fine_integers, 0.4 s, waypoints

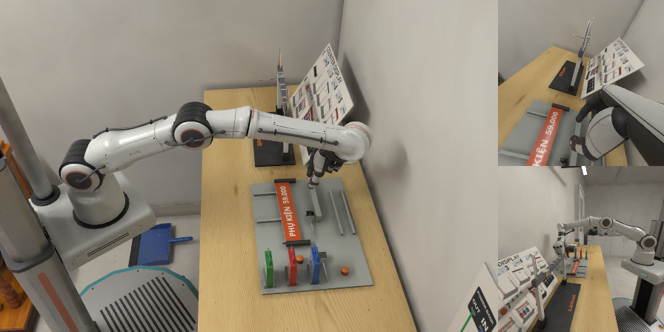R 642 -319 132, -26 13 -96, 68 73 -9, 17, tips 22 39 176, 28 93 178, 4 62 105, -14 57 94, -30 56 84. Base. Camera -112 -1056 1168, 42 60 -68, 80 -60 -3
64189,-31945,13155,-10588,-26404,-335,1706,2171,3906,17649,2758,9312,17836,378,6171,10549,-1422,5716,9358,-3012,5573,8422,0,0,0

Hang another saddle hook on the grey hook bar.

59375,-36280,8580,-7784,-27988,-954,1713,2184,3839,17647,2851,9416,17836,216,6173,10546,-1431,5714,9348,-2968,5569,8433,-20,17,0
